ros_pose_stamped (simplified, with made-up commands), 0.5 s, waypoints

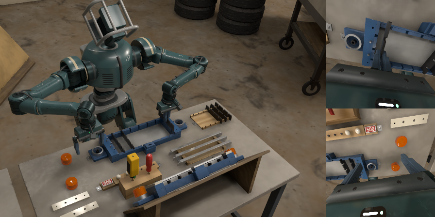R 401 -316 202, 0 1 -100, 0 -100 -1, 110. L 343 172 100, 0 0 -100, -10 -99 0, 4. Base. Camera 1432 -777 1296, -60 51 -61, 60 80 7
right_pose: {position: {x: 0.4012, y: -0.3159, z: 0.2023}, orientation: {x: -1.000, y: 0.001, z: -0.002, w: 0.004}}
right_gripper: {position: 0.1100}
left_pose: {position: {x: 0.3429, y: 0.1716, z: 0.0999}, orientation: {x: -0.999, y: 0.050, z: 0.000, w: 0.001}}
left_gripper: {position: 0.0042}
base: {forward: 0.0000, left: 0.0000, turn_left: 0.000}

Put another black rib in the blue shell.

right_pose: {position: {x: 0.4011, y: -0.3158, z: 0.2021}, orientation: {x: -1.000, y: 0.001, z: -0.002, w: 0.005}}
left_pose: {position: {x: 0.3169, y: 0.0092, z: 0.0897}, orientation: {x: -0.999, y: 0.050, z: 0.000, w: -0.001}}
left_gripper: {position: 0.0002}
base: {forward: -0.0002, left: 0.0000, turn_left: 0.000}
